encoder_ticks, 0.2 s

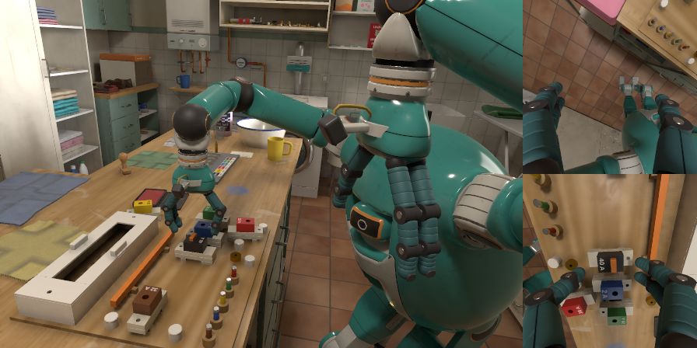R joints 129 54 -88 91 109 -86 92, 526 -87 94, -1 0 -100, 88 -47 0, 71, tips 0 -45 146, 12 43 147, -12 43 147. L joints 148 94 -78 109 -53 115 -34, 369 295 292, 0 0 -100, 0 -100 0, 126, tips 0 75 145, 12 -74 147, -12 -74 147. Torso joints 390. Base. Camera 604 585 485, -30 -88 -36, -95 30 5
3515,2657,1044,3087,3289,1067,3094,71,0,-45,146,12,43,147,-12,43,147,3728,3116,1162,3292,1447,3359,1660,126,0,75,145,12,-74,147,-12,-74,147,390,0,0,2048

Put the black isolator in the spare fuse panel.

3501,2658,1040,3101,3273,1085,3102,50,0,-33,146,12,31,147,-12,31,147,3728,3116,1162,3291,1447,3359,1660,126,0,75,145,12,-74,147,-12,-74,147,390,0,0,2048
